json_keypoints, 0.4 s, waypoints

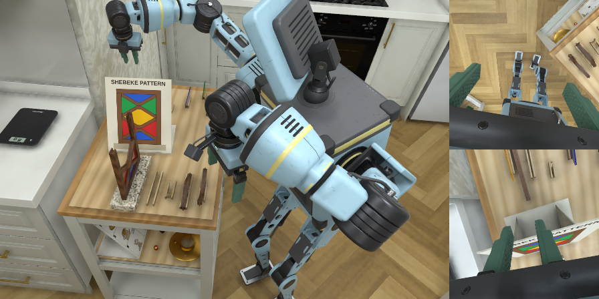R 415 -628 1201, -14 -22 -97, -85 53 0, 30. L 402 141 1324, 1 -1 -100, 0 -100 1, 110. Base. Camera 647 580 1919, -34 -62 -71, -89 44 4
{"right": {"points": [431.0, -601.5, 1316.8, 436.1, -641.0, 1200.9, 393.5, -614.6, 1200.8]}, "left": {"points": [400.8, 141.5, 1443.5, 401.9, 75.8, 1323.9, 401.8, 205.8, 1323.1]}, "base": [0.0, 0.0, 0.000]}

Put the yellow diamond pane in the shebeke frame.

{"right": {"points": [395.1, -691.1, 1211.3, 399.8, -730.6, 1095.3, 357.5, -704.0, 1095.3]}, "left": {"points": [400.7, 141.3, 1443.6, 401.8, 75.6, 1323.9, 401.7, 205.6, 1323.3]}, "base": [0.1, 0.0, 0.000]}
